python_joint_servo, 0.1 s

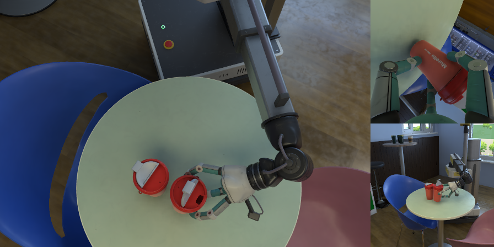R joints -86 188 188 -60 -90 90, 318 802 779, 86 -5 -50, 50 -3 86, 65, tips 0 -33 145, 40 18 146, -40 18 147. Torso joints 423. Camera 370 913 1636, -9 -33 -94, -96 28 -1
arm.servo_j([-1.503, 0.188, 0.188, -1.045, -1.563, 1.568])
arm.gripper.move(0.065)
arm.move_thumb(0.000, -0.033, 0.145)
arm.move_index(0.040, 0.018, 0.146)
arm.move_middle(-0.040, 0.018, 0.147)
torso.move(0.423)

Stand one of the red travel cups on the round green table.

arm.servo_j([-1.534, 0.179, 0.179, -1.044, -1.514, 1.538])
arm.gripper.move(0.052)
arm.move_thumb(0.000, -0.038, 0.146)
arm.move_index(0.032, 0.020, 0.145)
arm.move_middle(-0.032, 0.020, 0.146)
